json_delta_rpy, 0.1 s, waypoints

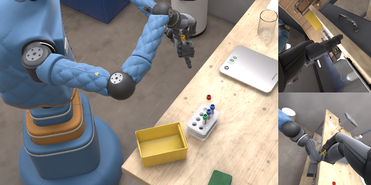R 595 -149 157, 0 0 -100, 88 48 0, 12, tips 17 32 124, 24 58 125, 6 62 125, -13 40 67. L 664 -179 80, 85 -53 0, 53 85 0, 0, tips 104 -55 75, 25 -45 55, 6 -43 51, -14 -43 54. Camera 314 -1375 1409, 5 62 -78, 98 -17 -7

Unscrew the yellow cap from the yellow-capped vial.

{"right": {"position": {"x": 0.0, "y": 0.1, "z": -0.1}, "rotation": {"roll": -0.1, "pitch": 0.0, "yaw": 0.3}, "grip": 0.02, "thumb": {"thumb_x": 1.0, "thumb_y": 10.0, "thumb_z": -2.5}, "index": {"index_x": -0.4, "index_y": -2.2, "index_z": 0.1}, "middle": {"middle_x": 0.0, "middle_y": -5.1, "middle_z": -1.4}, "ring": {"ring_x": 0.0, "ring_y": 0.0, "ring_z": -1.0}}, "left": {"position": {"x": -0.4, "y": -0.6, "z": 0.2}, "rotation": {"roll": -0.4, "pitch": 0.3, "yaw": -0.6}, "thumb": {"thumb_x": 0.0, "thumb_y": 0.1, "thumb_z": 0.0}, "index": {"index_x": 0.0, "index_y": -0.4, "index_z": -0.6}, "middle": {"middle_x": 0.0, "middle_y": -1.9, "middle_z": -0.5}, "ring": {"ring_x": 0.0, "ring_y": -1.5, "ring_z": -1.3}}}
